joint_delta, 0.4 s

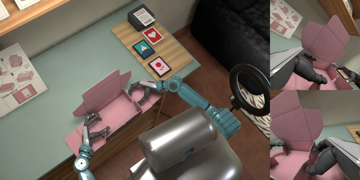R joints 7 27 -10 106 68 -51 21, 457 -136 874, -5 82 -57, 100 6 0, 53, tips 14 12 124, 21 80 125, 4 80 126. L joints -2 14 -7 103 90 -40 2, 435 79 894, 6 -98 -17, -100 -6 -6, 72, tips 19 -6 127, 21 -88 129, 11 -98 125. Torso joints 318. Base. Camera 10 235 2191, 33 -27 -90, -60 -80 3

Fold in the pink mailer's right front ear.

R548452382633140357699497t500503500i500500500m500500500 L502502498488495497512501t496502499i501495498m494502500 B500500500
